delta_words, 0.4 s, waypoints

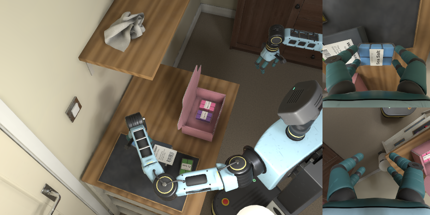R 434 1304 985, 0 100 0, -83 0 -56, 54, tips 19 -35 131, 19 35 131, -19 35 131, -19 -35 131. L -194 1391 623, -1 100 0, -84 -1 55, 78, tips 19 48 131, 19 -47 131, -19 -47 131, -19 48 131. Base. Camera 1517, -6 86 50, 100 7 0

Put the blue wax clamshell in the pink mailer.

R right 0 tipaway 0 open 1t500500500i500500500m500500500r500500500 L right 186 up 2 near 28 ccw 6 tipright 1 close 15t500485500i500524499m500523499r500475499 B500500500
